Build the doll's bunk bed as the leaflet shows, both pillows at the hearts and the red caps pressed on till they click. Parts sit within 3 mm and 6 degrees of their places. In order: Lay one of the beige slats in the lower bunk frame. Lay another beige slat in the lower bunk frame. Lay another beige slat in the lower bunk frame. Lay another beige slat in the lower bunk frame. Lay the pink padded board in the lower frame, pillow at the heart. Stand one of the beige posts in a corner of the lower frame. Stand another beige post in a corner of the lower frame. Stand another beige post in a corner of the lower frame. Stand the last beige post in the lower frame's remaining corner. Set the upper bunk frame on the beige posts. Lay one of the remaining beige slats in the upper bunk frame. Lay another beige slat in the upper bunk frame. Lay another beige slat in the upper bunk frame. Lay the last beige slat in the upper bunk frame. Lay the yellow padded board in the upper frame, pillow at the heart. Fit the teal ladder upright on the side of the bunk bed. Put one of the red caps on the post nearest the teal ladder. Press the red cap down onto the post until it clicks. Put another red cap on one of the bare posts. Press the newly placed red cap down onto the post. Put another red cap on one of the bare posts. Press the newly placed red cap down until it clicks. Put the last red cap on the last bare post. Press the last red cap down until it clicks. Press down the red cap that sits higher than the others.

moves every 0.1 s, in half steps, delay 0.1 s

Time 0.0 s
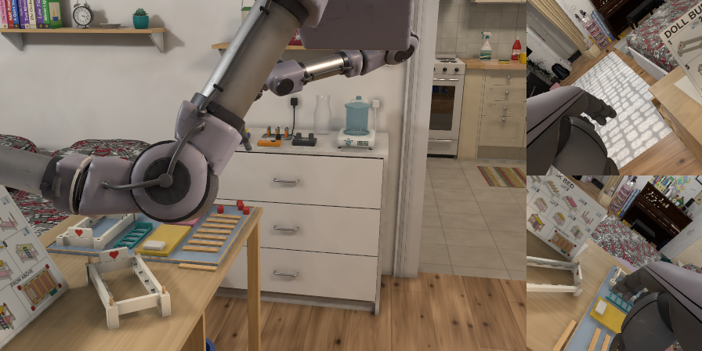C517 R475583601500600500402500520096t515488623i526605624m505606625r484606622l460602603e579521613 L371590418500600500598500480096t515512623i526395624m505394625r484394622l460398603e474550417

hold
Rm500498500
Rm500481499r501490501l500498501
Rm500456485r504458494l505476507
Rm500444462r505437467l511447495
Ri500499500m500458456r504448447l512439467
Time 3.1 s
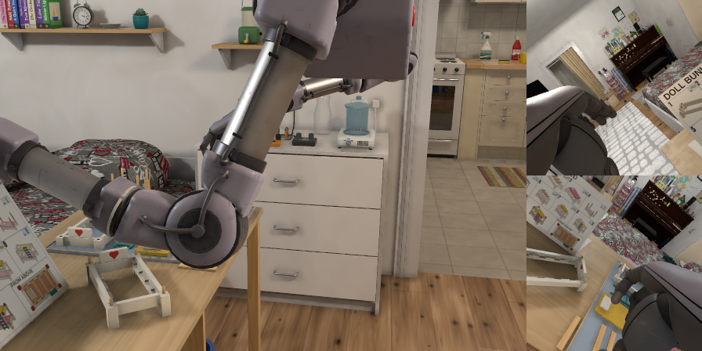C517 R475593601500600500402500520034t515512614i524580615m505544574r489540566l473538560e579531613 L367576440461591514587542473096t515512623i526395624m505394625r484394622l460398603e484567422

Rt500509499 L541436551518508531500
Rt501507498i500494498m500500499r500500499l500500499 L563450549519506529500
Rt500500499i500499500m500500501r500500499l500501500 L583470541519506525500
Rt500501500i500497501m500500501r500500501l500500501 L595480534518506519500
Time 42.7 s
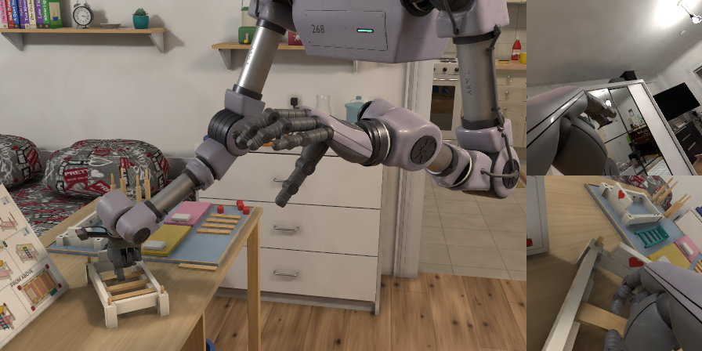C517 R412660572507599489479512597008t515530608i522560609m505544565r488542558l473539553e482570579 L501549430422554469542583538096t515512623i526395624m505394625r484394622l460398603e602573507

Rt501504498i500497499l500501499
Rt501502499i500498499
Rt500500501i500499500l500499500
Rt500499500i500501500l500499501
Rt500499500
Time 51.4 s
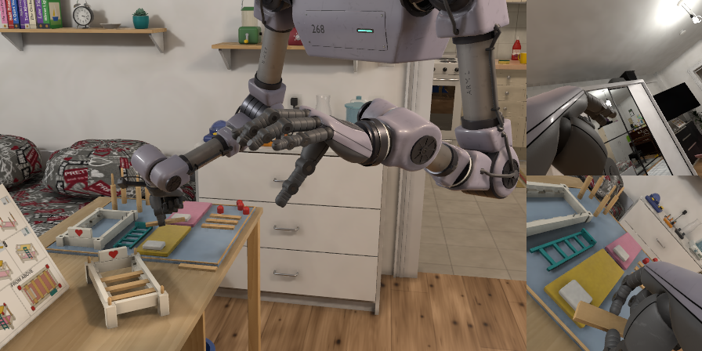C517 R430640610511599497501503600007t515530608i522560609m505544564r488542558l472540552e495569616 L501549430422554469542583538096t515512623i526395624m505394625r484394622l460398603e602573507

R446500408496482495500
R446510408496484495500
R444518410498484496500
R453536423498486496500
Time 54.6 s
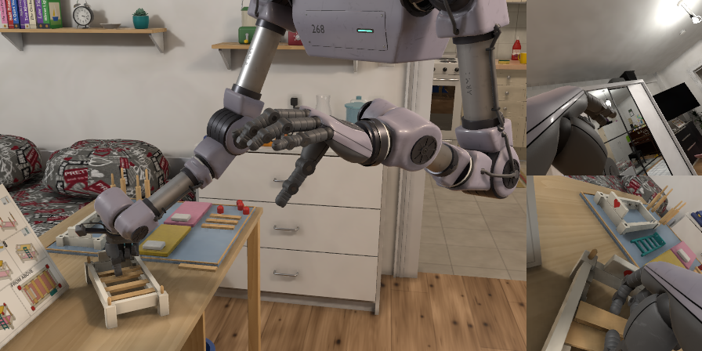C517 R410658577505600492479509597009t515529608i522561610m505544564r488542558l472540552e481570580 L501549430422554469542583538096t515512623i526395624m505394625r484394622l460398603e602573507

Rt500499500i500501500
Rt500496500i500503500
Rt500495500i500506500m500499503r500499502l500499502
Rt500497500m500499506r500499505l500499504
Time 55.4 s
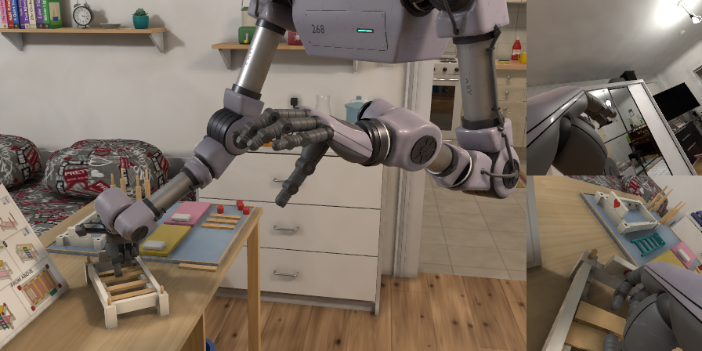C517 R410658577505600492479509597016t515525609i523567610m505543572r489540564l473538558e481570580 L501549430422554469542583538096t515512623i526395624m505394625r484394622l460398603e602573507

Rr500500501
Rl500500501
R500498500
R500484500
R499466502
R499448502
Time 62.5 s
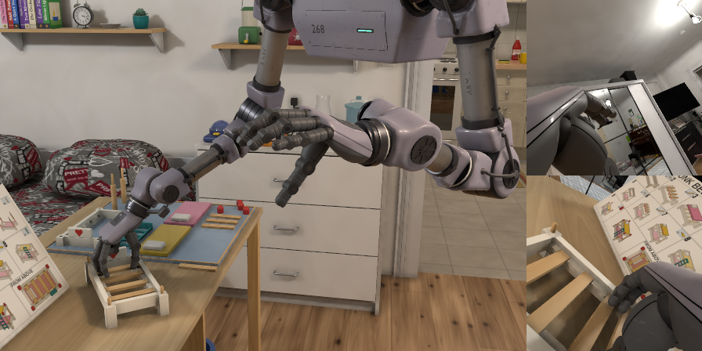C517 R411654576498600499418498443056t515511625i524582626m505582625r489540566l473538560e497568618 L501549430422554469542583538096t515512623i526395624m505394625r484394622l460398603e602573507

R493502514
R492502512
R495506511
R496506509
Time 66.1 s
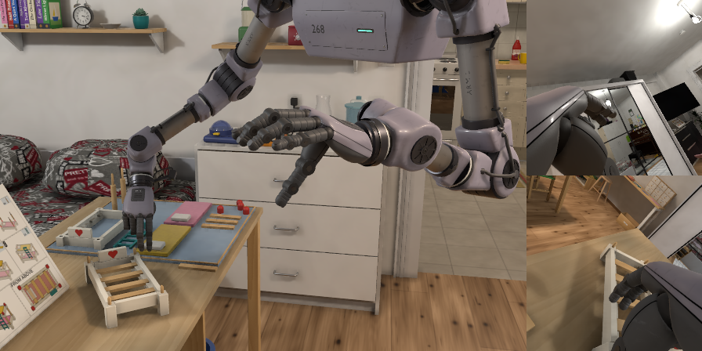C517 R424646600499600499512499401068t515505625i524589626m505588625r489540566l473538560e479548643 L501549430422554469542583538096t515512623i526395624m505394625r484394622l460398603e602573507

R504502508
hold
R500500500501500498500
hold
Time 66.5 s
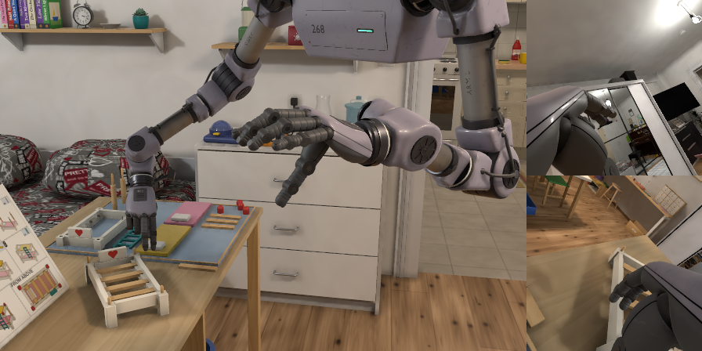C517 R425646602499600499519499402068t515505625i524589626m505588625r489540566l473538560e479548642 L501549430422554469542583538096t515512623i526395624m505394625r484394622l460398603e602573507

R500500500
hold
B496495500
B489486501
B480475503
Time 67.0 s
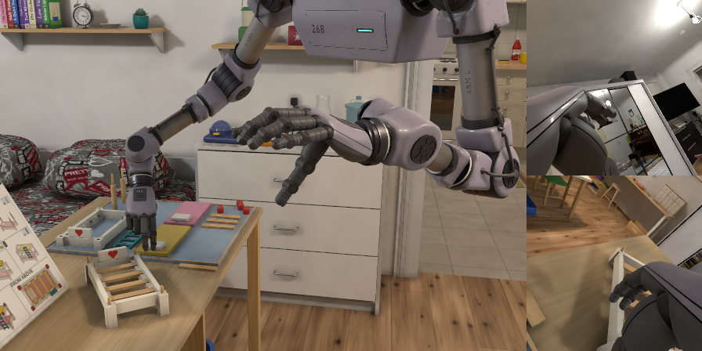C517 R425646603499600499519499402068t515505625i524589626m505588625r489540566l473538560e478548645 L501549432422554469542583537096t515512623i526395624m505394625r484394622l460398603e602573510

B472465504
B466458505
B462452505
B459449506
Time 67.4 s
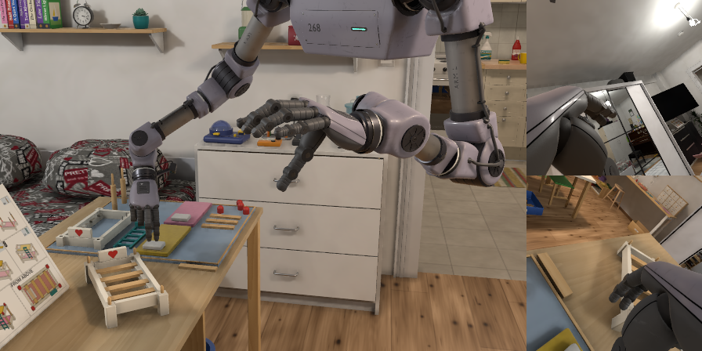C517 R423646623499600500520500402068t515505625i524589626m505588625r489540566l473538560e476548665 L502549453422554468542583538096t515512623i526395624m505394625r484394622l460398603e602573531

B458448506
B459449506
B463453505
B468459505
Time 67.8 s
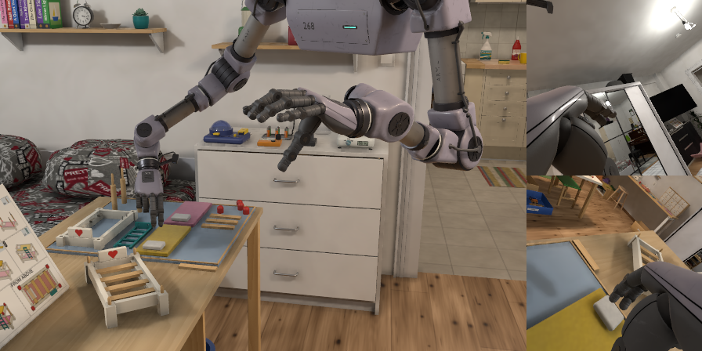C517 R421646648499600500522500402068t515505625i524589626m505588625r489540566l473538560e474548690 L503549479423554467541582539096t515512623i526395624m505394625r484394622l460398603e602573559

B475469504
B483478503
B491489501
hold
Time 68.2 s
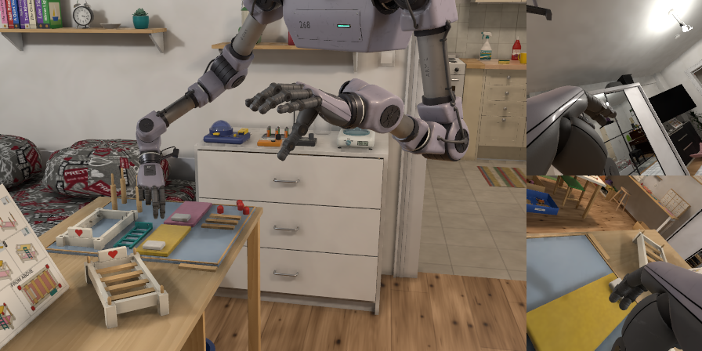C517 R420646661499600500522500403068t515505625i524589626m505588625r489540566l473538560e472548702 L503550492423554466540583539096t515512623i526395624m505394625r484394622l460398603e601573572

hold
hold
hold
hold
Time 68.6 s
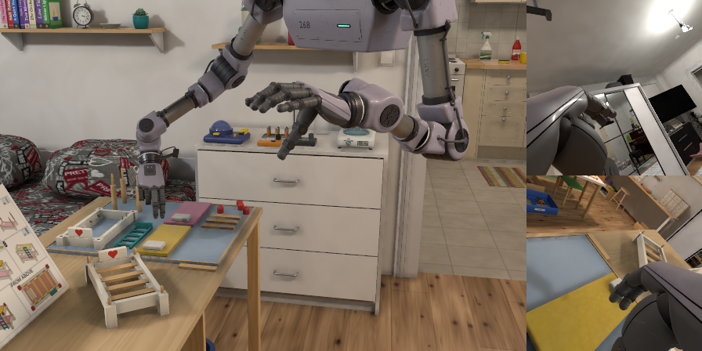C517 R420646660499600499522500403068t515505625i524589626m505588625r489540566l473538560e472548702 L503549491423554466541583539096t515512623i526395624m505394625r484394622l460398603e601573572

hold
R503502507500490500500
R507504514500480500500
R511504519500472500500
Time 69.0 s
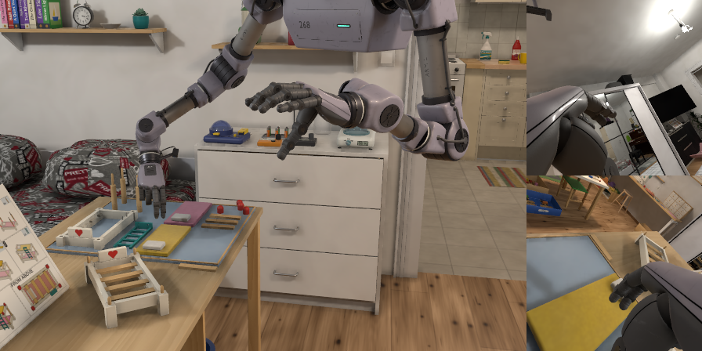C517 R421646661499600499529499404068t515505625i524589626m505588625r489540566l473538560e471548701 L503549491423554466541583539096t515512623i526395624m505394625r484394622l460398603e601573572

R513506523500468500500
R514506526500466500500
R514506526501466498500
R514506526501466498500
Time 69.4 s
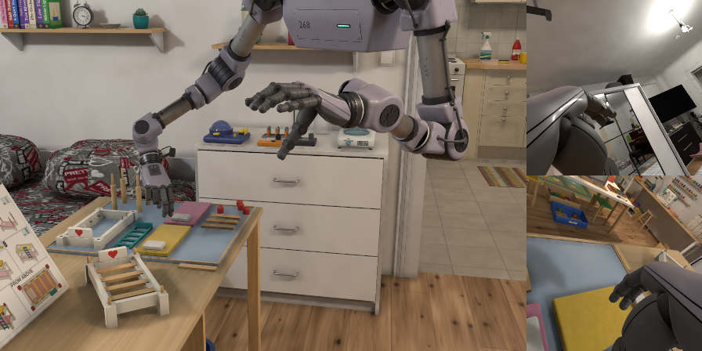C517 R423648666500600499550499414068t515505625i524589626m505588625r489540566l473538560e470550699 L503549491423554466541583539096t515512623i526395624m505394625r484394622l460398603e601573572

R514508526501464498500
R515508524500464500500
R515506524502464501500
R514506526502464501500
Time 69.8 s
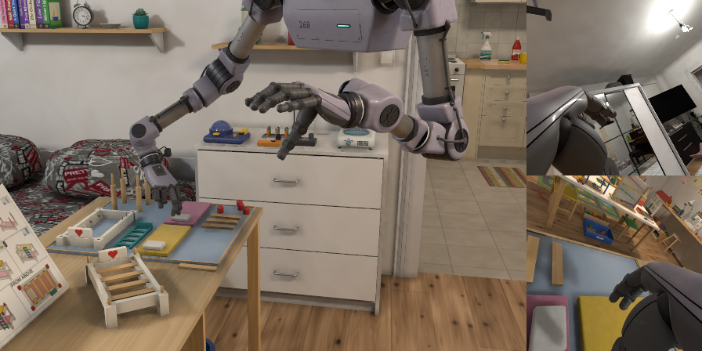C517 R426649671500600499568499427068t515505625i524589626m505588625r489540566l473538560e469551696 L503549491423554466541583539096t515512623i526395624m505394625r484394622l460398603e601573572

R514506526501466498500
R512506525501466498500
R514506526503466499500
R514506526502464501500
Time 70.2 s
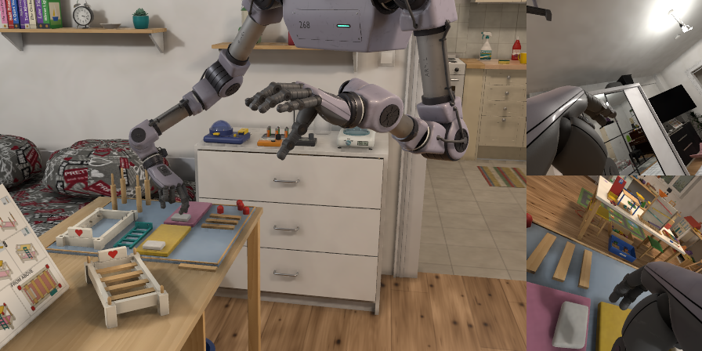C517 R429650676500600499584500446068t515505625i524589626m505588625r489540566l473538560e469553694 L503549491423554466541583539096t515512623i526395624m505394625r484394622l460398603e601573572

R515506524500464500500
R513508523501466498500
R513506523501468498500
R511504519500474500500
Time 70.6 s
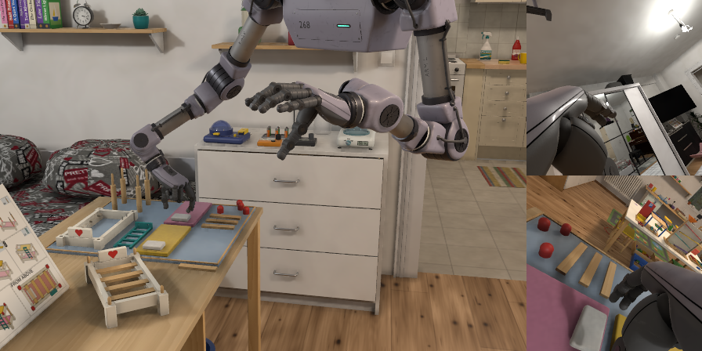C517 R432652681500600500595499469068t515505625i524589626m505588625r489540566l473538560e470555692 L503549491423554466541583539096t515512623i526395624m505394625r484394622l460398603e601573572

R509504516502480501500
R504504508
hold
R499500502500500500500
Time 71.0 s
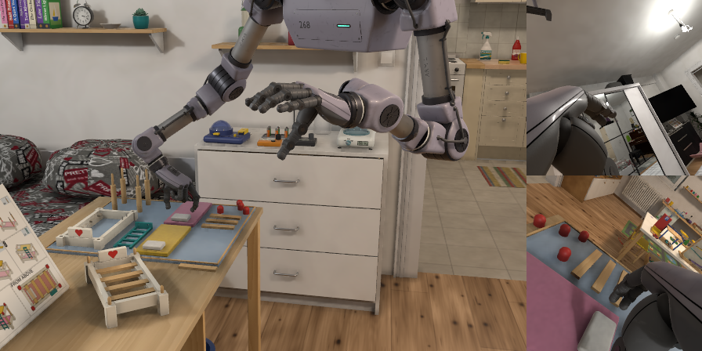C517 R433652684500600500598500480068t515505625i524589626m505588625r489540566l473538560e471556691 L503549491423554466541583539096t515512623i526395624m505394625r484394622l460398603e601573572

hold
hold
R500516500
R499532502
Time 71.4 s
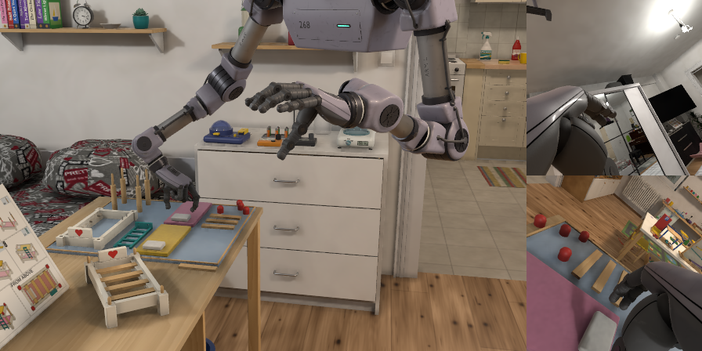C517 R433652684500600500598500480068t515505625i524589626m505588625r489540566l473538560e471556691 L503549491423554466541583539096t515512623i526395624m505394625r484394622l460398603e601573572

R498538499
R498530499
R500516500
hold
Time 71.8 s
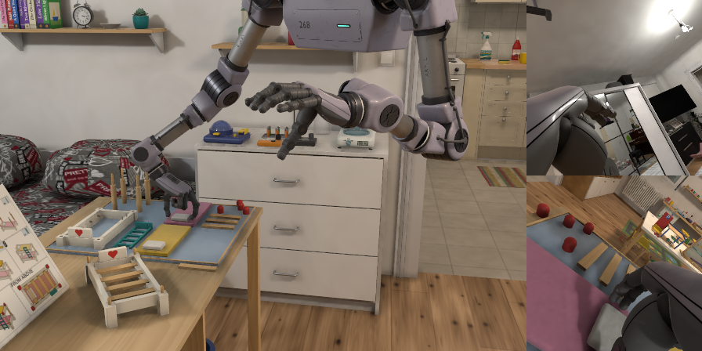C517 R433659684500600500598500480068t515505625i524589626m505588625r489540566l473538560e468559683 L503549491423554466541583539096t515512623i526395624m505394625r484394622l460398603e601573572

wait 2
Rt500501500i500499500m500498500
Rt500505500i500496500m500495500
hold
Ri500496500m500495500
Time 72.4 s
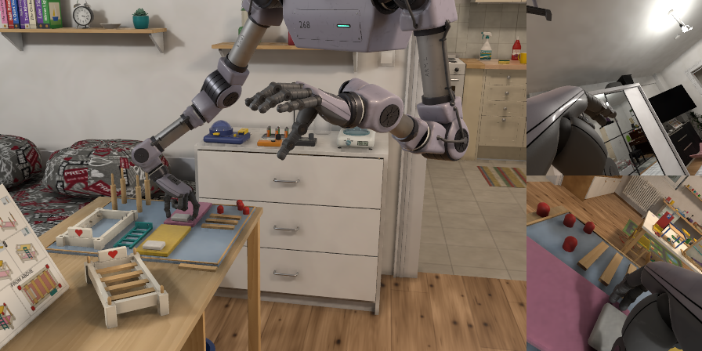C517 R433659684500600500598500480066t515506625i524587626m505586625r489540566l473538560e468559682 L503549491423554466541583539096t515512623i526395624m505394625r484394622l460398603e601573572

Rt500504500i500495500m500495500
Rt500504500m500495500
Rt500504500i500495500m500495500
Rt500499500i500495500m500501500
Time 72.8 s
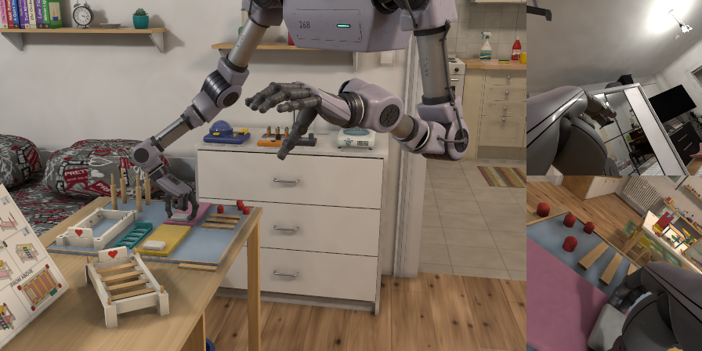C517 R433659684500600500598500480055t515511625i524582626m505581625r489540566l473538560e468559682 L503549491423554466541583539096t515512623i526395624m505394625r484394622l460398603e601573572

Ri500495500m500501500
Rt500508499i500497499m500496499
Rt502525496i499491498m500488497r500500497l500500498
Rt503539490i499484497m500482495
Rt504540489i499481497m500481495r500500497l500500497
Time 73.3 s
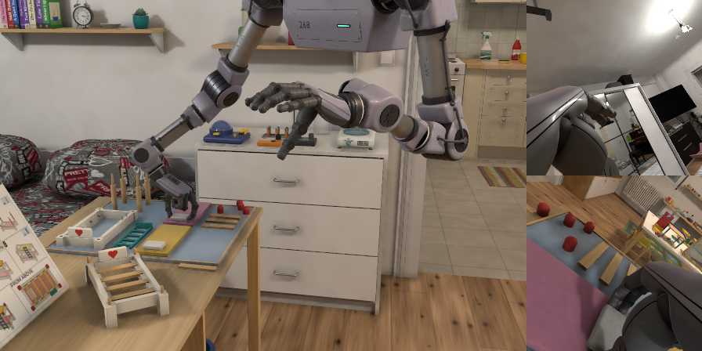C517 R433659684500600500598500480051t515513624i523579625m505579625r489540565l473538559e468559682 L503549491423554466541583539096t515512623i526395624m505394625r484394622l460398603e601573572

Rt504541488i498479496m500479494r500500497
Rr500500497l500500498
Rr500500497l500500498
Rr500500497l500500498
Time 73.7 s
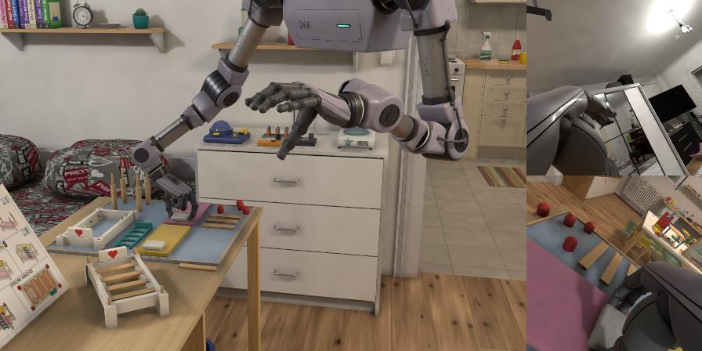C517 R433659684500600500598500480050t514514624i523579625m505579625r489540561l473538556e468559682 L503549491423554466541583539096t515512623i526395624m505394625r484394622l460398603e601573572

R500498500
R500484500r500501497l500501498
R498468499
R496456488500510500500
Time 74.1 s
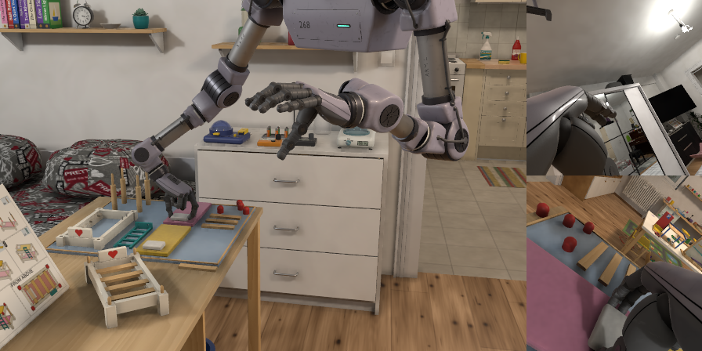C517 R433657684500600500598500480050t514514624i523579625m505579625r488541557l473538554e470558686 L503549491423554466541583539096t515512623i526395624m505394625r484394622l460398603e601573572

R492450473500520500500r500501499l500501498
R488450456500530500500
R487450448498536499500
R486450442498540499500r500501499l500501499
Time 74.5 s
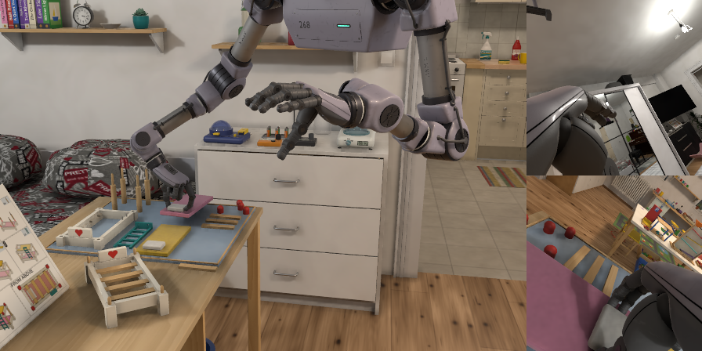C517 R431647678499600501594501465050t514514624i523578625m505579625r488542556l472539552e471552696 L503549491423554466541583539096t515512623i526395624m505394625r484394622l460398603e601573572

R484452444498540499500
R484456444498542499500
R484460444498542499500
R486466442498542499500
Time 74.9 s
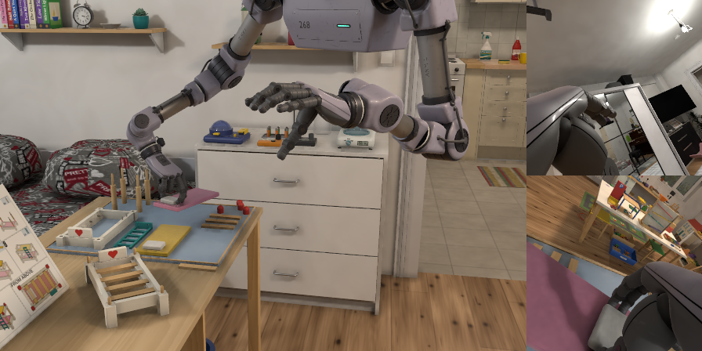C517 R429639667500600500582500443050t514514624i523578625m505579625r488543555l472540551e470547701 L503549491423554466541583539096t515512623i526395624m505394625r484394622l460398603e601573572

R484472441500542500500
R483478443500540500500
R483482443498540499500
R483488443497540501500
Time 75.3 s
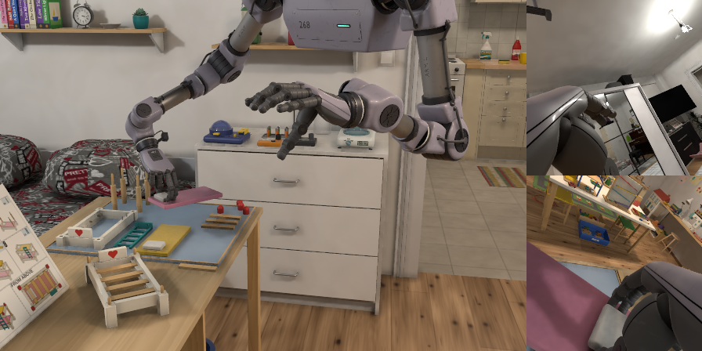C517 R425632654500600501560500420050t514514624i523578625m505579625r488543555l472540551e469544704 L503549491423554466541583539096t515512623i526395624m505394625r484394622l460398603e601573572

R484494444499540502500
R484498444499540502500
R486500442500540500500
R484500441500540500500
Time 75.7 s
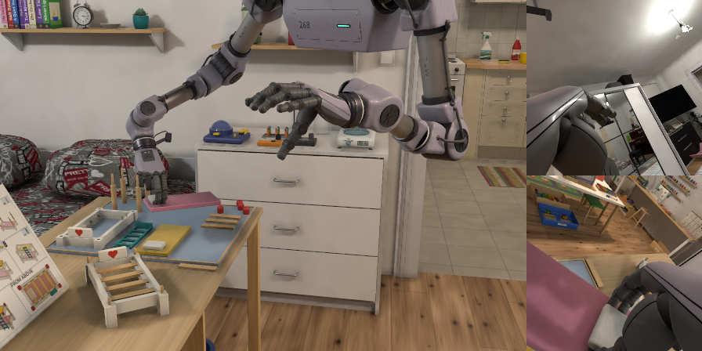C517 R422631644500600500538500407050t514514624i523578625m505579625r488543555l472540551e471546703 L503549491423554466541583539096t515512623i526395624m505394625r484394622l460398603e601573572

R484500441499540502500
R484500444499540502500
R486500442500540500500
R486500442500540500500t506540488
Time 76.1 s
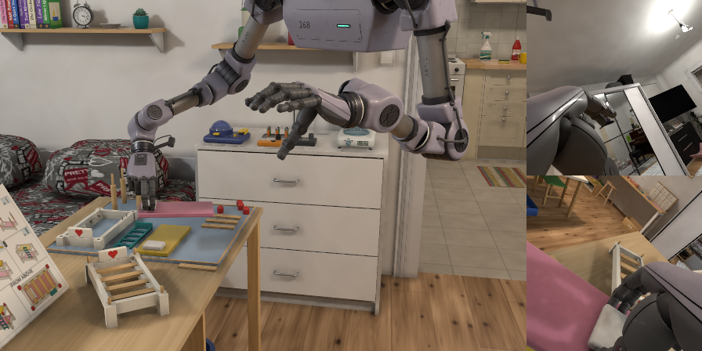C517 R419631632500600500510500401050t514514624i523578625m505579625r488543555l472540551e475553699 L503549491423554466541583539096t515512623i526395624m505394625r484394622l460398603e601573572

R484498441499542502500
R486498445499540502500
R486500442500540500500
R486500442502540501500
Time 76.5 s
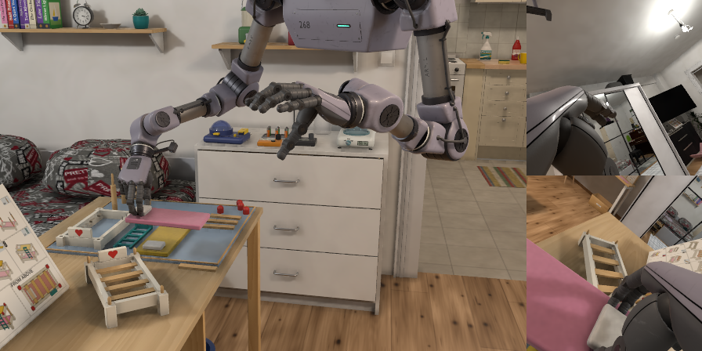C517 R416631620500600499481500402050t516514624i523578625m505578625r488543555l472540551e482561690 L503549491423554466541583539096t515512623i526395624m505394625r484394622l460398603e601573572

R486500442502540501500
R486500445500540500500
R484500444500540500500
R484500444502540501500
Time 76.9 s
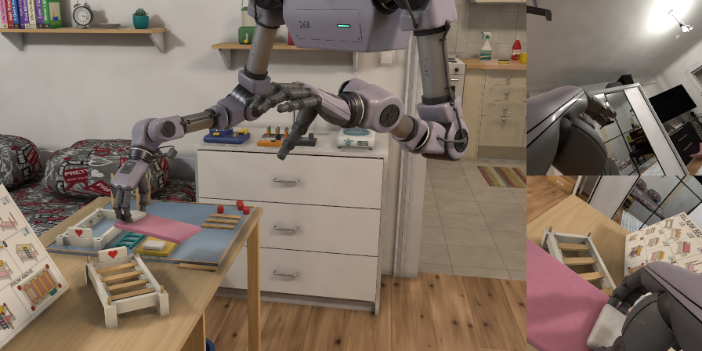C517 R413631607501600499451500413050t516514624i523578625m505578625r488543555l472540551e490570672 L503549491423554466541583539096t515512623i526395624m505394625r484394622l460398603e601573572

R486500442502540501500
R486502442502540501500
R486502442502540501500t503541488
R484500444502538501500
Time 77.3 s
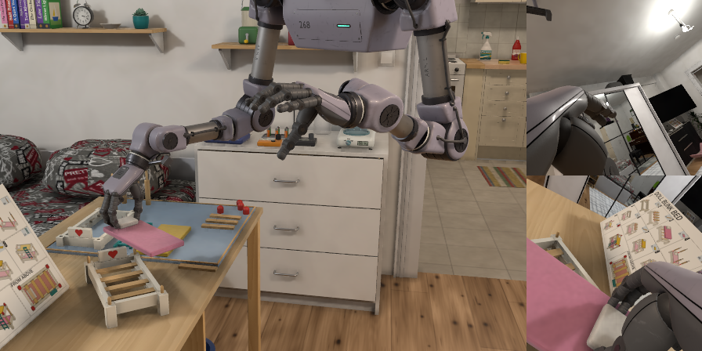C517 R410631597501600500430500428050t516514624i523578625m505578625r488543555l472540551e493574659 L503549491423554466541583539096t515512623i526395624m505394625r484394622l460398603e601573572

R484504444500538500500
R488528453500532500500
R492552466502526501500
R498562482502514501500
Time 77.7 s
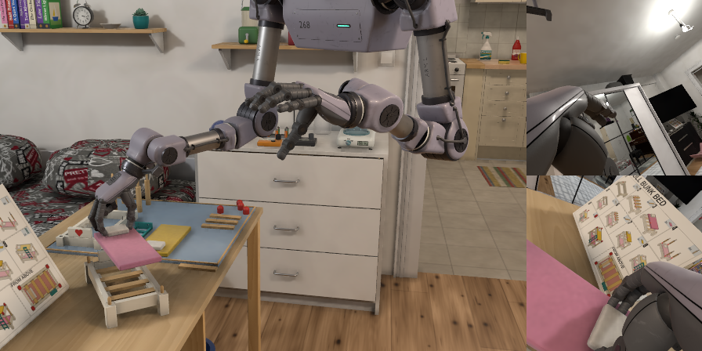C517 R407633586501600499414500449050t515514624i523578625m505578625r488543555l472540551e495574643 L503549491423554466540583539096t515512623i526395624m505394625r484394622l460398603e601573572

R499554494
R502534501
hold
R500502500
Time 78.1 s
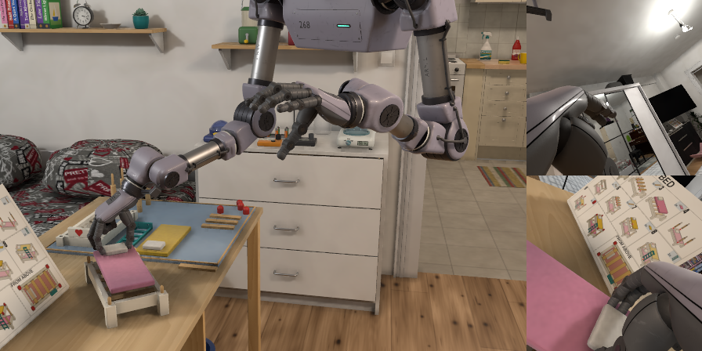C517 R407644583500600500411500454050t515514624i523578625m505578625r488543555l472540551e493573638 L503549491423554466541583539096t515512623i526395624m505394625r484394622l460398603e601573572

hold
hold
R500512500496498499500
R497522501492498497500
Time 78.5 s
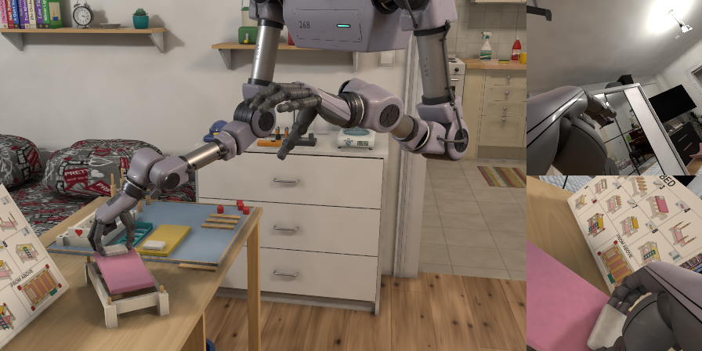C517 R407644583500600500411500454050t515514624i523578625m505578625r488543555l472540551e493573638 L503549491423554466541583539096t515512623i526395624m505394625r484394622l460398603e601573572

R497524501
R497518501497500498500
R500516500
R500516500
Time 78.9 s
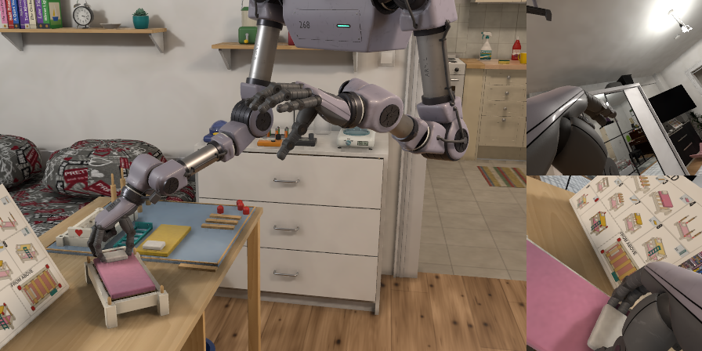C517 R407648583502600497411500454050t515514624i523578625m505578625r488543555l472540551e491573638 L503549491423554466541583539096t515512623i526395624m505394625r484394622l460398603e601573572

R500510500
hold
hold
Rt503531493i499484498m500484496
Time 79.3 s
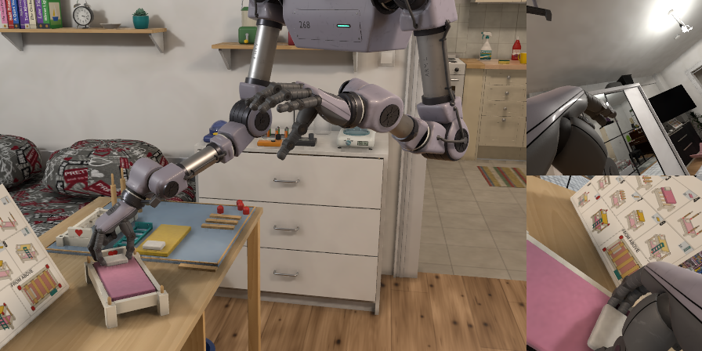C517 R407650583502600496411500454050t515513624i523579625m505578625r488543555l472540551e491573637 L503549491423554466541583539096t515512623i526395624m505394625r484394622l460398603e601573572

Rt501511499i500495500m500494499
Rt500499500i500501500m500501500
hold
Ri500501500m500501500
Rt500500499i500501500m500501500
Rt500498500i500503500m500503500
Rt500494500i501506500m500507500r500499503l500499502
Rt500493500i501508500m500508500r500499505l500499504
Rt500496500i500505500m500505500r500500506l500499504
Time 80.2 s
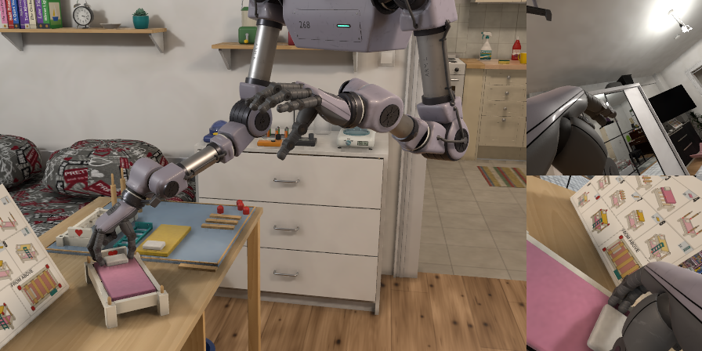C517 R407650583502600496411500454059t515509624i524583626m505583625r488542556l472540551e491573637 L503549491423554466541583539096t515512623i526395624m505394625r484394622l460398603e601573572

Rt501500500i500501500m500501500r500499506l500499505
Rt500502500m500499500r500499505l500499504
Rr500498504l500499504
hold
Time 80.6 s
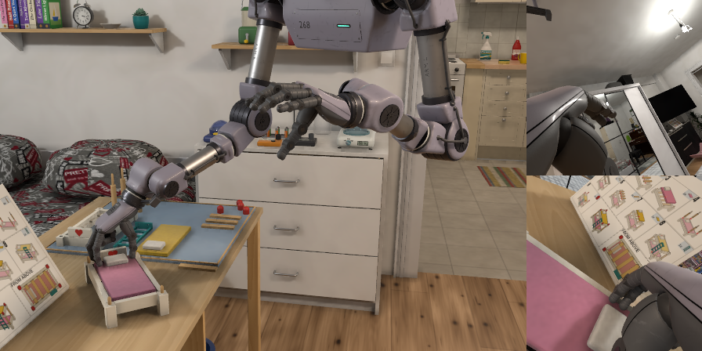C517 R407650583502600496411500454067t515506624i524587626m505588625r489541563l473538557e491573637 L503549491423554466541583539096t515512623i526395624m505394625r484394622l460398603e601573572

hold
R498488499r500500501
R498474499
R498468499
